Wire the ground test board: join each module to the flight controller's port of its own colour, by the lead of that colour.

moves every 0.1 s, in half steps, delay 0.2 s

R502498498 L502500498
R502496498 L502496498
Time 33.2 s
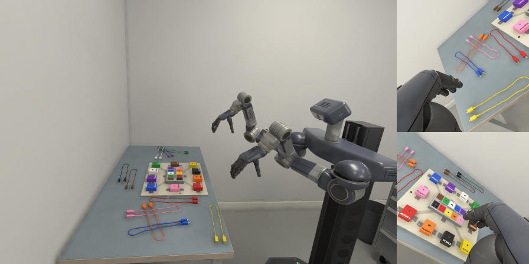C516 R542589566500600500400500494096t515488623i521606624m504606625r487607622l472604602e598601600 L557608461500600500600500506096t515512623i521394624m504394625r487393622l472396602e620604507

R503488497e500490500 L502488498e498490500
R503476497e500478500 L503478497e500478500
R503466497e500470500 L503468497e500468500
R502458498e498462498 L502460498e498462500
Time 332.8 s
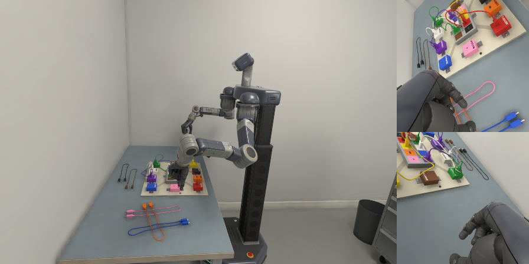C516 R483633678509599490426500433013t515527624i515567625m506544574r490540566l479539560e573588713 L487627463493599485531488406012t515472624i515434625m506457574r490460566l478461559e558594479

L523482472507506514500e514486491
L516488483504504509500e510490494
L508494493
hold
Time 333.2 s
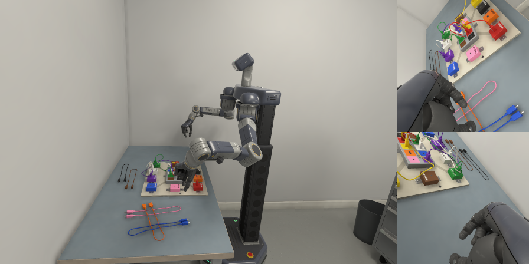C516 R483633678509599490426500433013t515527624i515567625m506544574r490540566l479539560e572588713 L492622455481598494526499404012t515472624i515434625m506457574r490460566l478461559e562590476

L502498500500500500500
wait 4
L502498502
hold
hold
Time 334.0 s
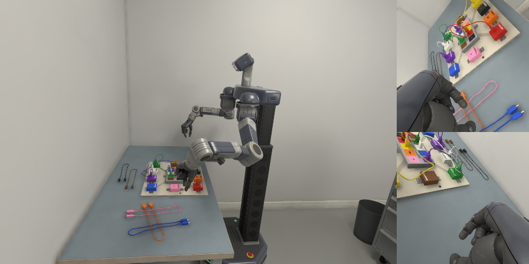C516 R483633678509599490426500433013t515527624i515567625m506544574r490540566l479539560e572588713 L492622455480598495526500403012t515472624i515434625m506457574r490460566l478461559e563590475

hold
L502512500
L502532500
L502560502
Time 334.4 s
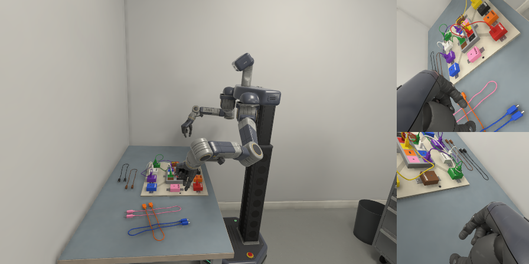C516 R483633678509599490426500433013t515527624i515567625m506544574r490540566l479539560e572588713 L492622455480598495526500403012t515472624i515434625m506457574r490460566l478461559e563590475

L502586502
L502598500
L502598500
L502582502
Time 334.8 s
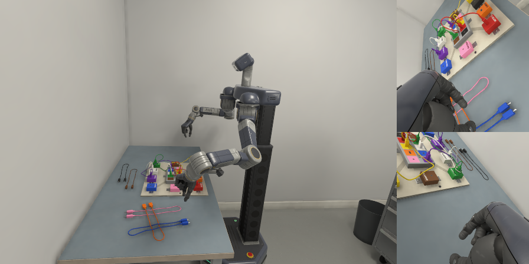C516 R483633678509599490426500433013t515527624i515567625m506544574r490540566l479539560e572588713 L492638455480598495526500403012t515472624i515434625m506457574r490460566l478461559e563595478

L502562500e494510507
L502532500
hold
hold
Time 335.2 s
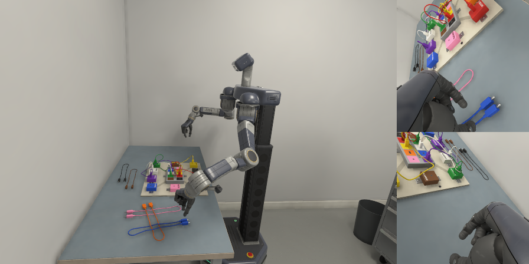C516 R483633678509599490426500433013t515527624i515567625m506544574r490540566l479539560e572588713 L492655455480598495526500403012t515472624i515434625m506457574r490460566l478461559e561599481

hold
L515510507
L526524514
L531532515
L533538518
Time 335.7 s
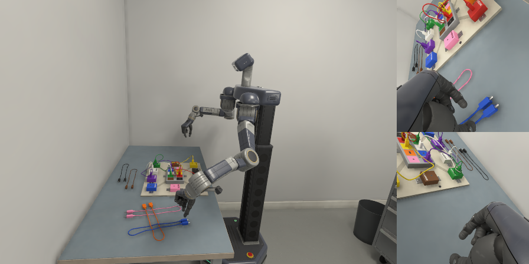C516 R483633678509599490426500433013t515527624i515567625m506544574r490540566l479539560e572588713 L493656456480598495526500403012t515472624i515434625m506457574r490460566l478461559e562600482

L530544515500498500500
L520544511
L513536507
L505526503
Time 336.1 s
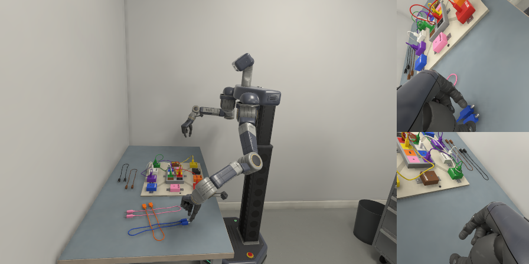C516 R484633678509599490426500433013t515527624i515567625m506544574r490540566l479539560e572588713 L500664459480598494527500404012t515472624i515434625m506457574r490460566l478461559e568606486

L496514499
L486504497
L480500496
L477500493
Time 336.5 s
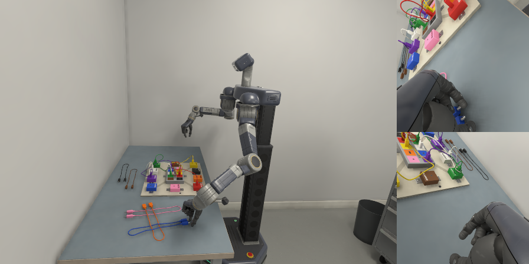C516 R483633678509599490426500433013t515527624i515567625m506544574r490540566l479539560e572588713 L500671460480598494527500404012t515472624i515434625m506457574r490460566l478461559e567608487

L477500493
L479500495
L480500496
L483502494t499500500
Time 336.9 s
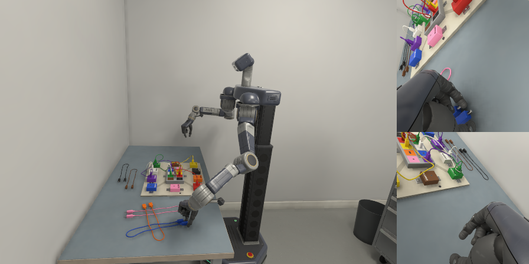C516 R483633678509599490426500433013t515527624i515567625m506544574r490540566l479539560e572588713 L496671458480598495527500404011t515472624i515434625m506457574r490460566l478461559e562605486

hold
L498500500
hold
hold
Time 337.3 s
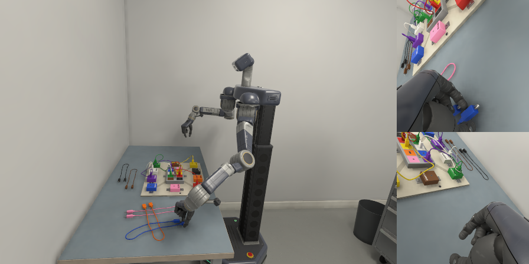C516 R483633678509599490426500433013t515527624i515567625m506544574r490540566l479539560e572588713 L492671457480598494527500404011t515472624i515435625m506457574r490460566l478461559e558603485

Lt500496500i499503500
Li500504500
Lt500495500
Lt500496500i500505500
Lt500496500i500505500
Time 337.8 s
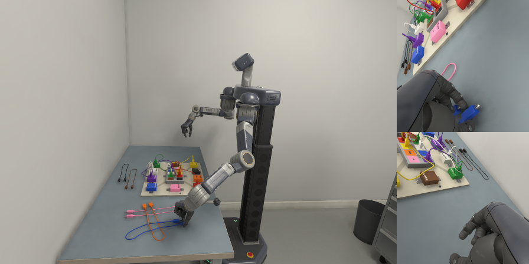C516 R483633678509599490426500433013t515527624i515567625m506544574r490540566l479539560e572588713 L492671457480598494527500404008t515469624i515436625m506457574r490460566l478461559e558603485

Lt501496500i501505500
L502502498t500496500i501506500
Lt501498499i501504499
Lt501493498i502510497m500500498r500500498l500500499
